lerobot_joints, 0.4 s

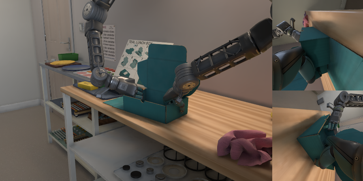R joints -2 41 -106 97 -72 -44 41, 7 -73 889, 57 -1 -82, -8 99 -7, 21, tips 15 36 122, 20 73 124, 4 70 124, -12 72 121. L joints -21 40 -90 76 -117 -65 63, -1 150 899, 87 2 -48, -3 100 0, 0, tips 18 -37 106, 19 -51 107, 6 -45 63, -10 -43 56. Torso joints 746. Base. Camera -777 -700 1250, 64 72 -27, 75 -66 0
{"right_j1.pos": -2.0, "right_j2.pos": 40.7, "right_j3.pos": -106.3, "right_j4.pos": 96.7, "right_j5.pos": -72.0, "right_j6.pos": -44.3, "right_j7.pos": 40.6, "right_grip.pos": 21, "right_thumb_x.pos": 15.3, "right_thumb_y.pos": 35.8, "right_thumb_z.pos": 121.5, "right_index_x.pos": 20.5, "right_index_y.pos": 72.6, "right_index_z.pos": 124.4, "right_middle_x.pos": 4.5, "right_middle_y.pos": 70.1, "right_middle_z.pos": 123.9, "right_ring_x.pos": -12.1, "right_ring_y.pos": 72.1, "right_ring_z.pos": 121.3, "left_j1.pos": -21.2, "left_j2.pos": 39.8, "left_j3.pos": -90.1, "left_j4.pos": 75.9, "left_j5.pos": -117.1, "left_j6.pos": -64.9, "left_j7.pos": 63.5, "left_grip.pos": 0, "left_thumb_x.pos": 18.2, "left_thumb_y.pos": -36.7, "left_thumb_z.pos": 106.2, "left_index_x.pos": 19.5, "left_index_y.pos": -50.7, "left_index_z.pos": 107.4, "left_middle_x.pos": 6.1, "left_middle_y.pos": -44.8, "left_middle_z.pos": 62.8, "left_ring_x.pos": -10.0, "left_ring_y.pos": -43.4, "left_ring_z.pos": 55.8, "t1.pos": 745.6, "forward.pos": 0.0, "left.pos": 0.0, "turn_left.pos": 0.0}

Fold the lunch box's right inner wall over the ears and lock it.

{"right_j1.pos": -2.5, "right_j2.pos": 40.5, "right_j3.pos": -106.9, "right_j4.pos": 94.9, "right_j5.pos": -77.5, "right_j6.pos": -46.0, "right_j7.pos": 44.2, "right_grip.pos": 0, "right_thumb_x.pos": 19.1, "right_thumb_y.pos": 65.8, "right_thumb_z.pos": 108.4, "right_index_x.pos": 20.4, "right_index_y.pos": 53.2, "right_index_z.pos": 119.4, "right_middle_x.pos": 4.3, "right_middle_y.pos": 57.3, "right_middle_z.pos": 120.9, "right_ring_x.pos": -12.1, "right_ring_y.pos": 65.4, "right_ring_z.pos": 120.6, "left_j1.pos": -21.2, "left_j2.pos": 37.6, "left_j3.pos": -90.2, "left_j4.pos": 71.7, "left_j5.pos": -118.8, "left_j6.pos": -68.0, "left_j7.pos": 63.7, "left_grip.pos": 0, "left_thumb_x.pos": 19.3, "left_thumb_y.pos": -48.7, "left_thumb_z.pos": 99.3, "left_index_x.pos": 21.4, "left_index_y.pos": -40.9, "left_index_z.pos": 100.6, "left_middle_x.pos": 6.1, "left_middle_y.pos": -44.7, "left_middle_z.pos": 62.9, "left_ring_x.pos": -10.0, "left_ring_y.pos": -43.4, "left_ring_z.pos": 55.9, "t1.pos": 744.9, "forward.pos": 0.0, "left.pos": 0.1, "turn_left.pos": 0.0}
